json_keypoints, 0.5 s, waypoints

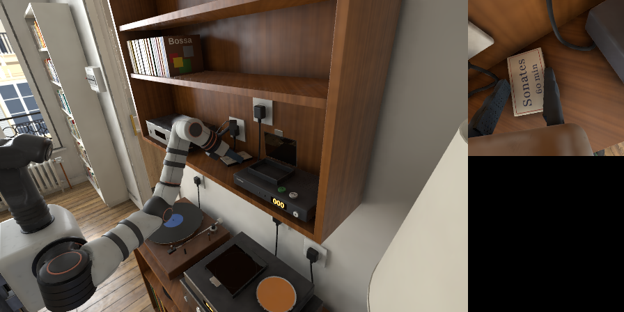R 615 -128 520, 71 -17 -68, -24 -97 -1, 63. Camera 130 -689 892, 57 69 -44, 75 -66 -7
{"arm": {"points": [529.5, -107.3, 601.5, 624.6, -88.0, 519.8, 604.6, -168.1, 519.3]}}

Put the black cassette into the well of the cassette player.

{"arm": {"points": [524.1, -112.7, 628.9, 618.0, -97.2, 547.0, 600.4, -169.1, 546.8]}}
